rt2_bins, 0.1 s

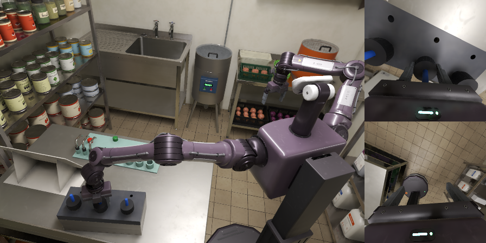R 484 -242 354, 0 0 -100, 0 -100 0, 110. L 203 769 161, 0 1 -100, -5 -100 -1, 55. Base. Camera -439 666 1109, 73 -28 -63, -31 -95 6

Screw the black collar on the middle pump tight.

0 128 128 128 128 128 128 0 128 128 128 128 128 86 139 128 128 128
